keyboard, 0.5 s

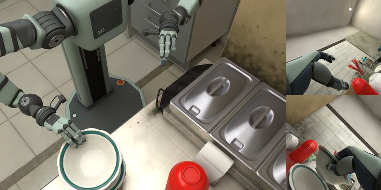R -181 727 349, 66 60 -45, 46 -80 -40, 0, tips 14 33 104, 17 44 105, 5 40 105, -11 37 102. L 69 603 564, -6 44 -89, 4 90 44, 71, tips 13 3 105, 20 -81 106, 5 -82 105, -8 -34 56. Camera 884, 1 82 58, 100 -1 0

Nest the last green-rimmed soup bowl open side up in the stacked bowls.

R> d2 f39 s3 k3 q5 j3
